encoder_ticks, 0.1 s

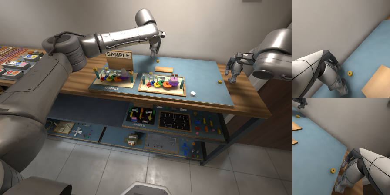R joints 74 78 -74 119 59 -63 68, 665 -308 930, 0 0 -100, 100 0 0, 16, tips 16 28 122, 17 74 124, 7 47 80, -11 44 72. L joints 83 36 -70 76 63 -64 47, 826 69 932, 0 0 -100, -97 26 0, 16, tips 16 -28 122, 18 -73 123, 7 -47 80, -11 -43 71. Torso joints 599. Base. Camera 135 11 1297, 67 11 -74, 16 -99 0
2892,2937,1205,3406,2719,1330,2821,16,16,28,122,17,74,124,7,47,80,-11,44,72,2997,2461,1248,2916,2763,1318,2584,16,16,-28,122,18,-73,123,7,-47,80,-11,-43,71,599,0,0,2048

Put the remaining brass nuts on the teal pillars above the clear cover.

2888,2914,1202,3394,2704,1327,2832,16,16,28,122,17,74,124,7,47,80,-11,44,72,2994,2440,1243,2897,2753,1325,2588,16,17,-28,122,18,-73,123,6,-47,81,-11,-43,72,599,0,0,2048
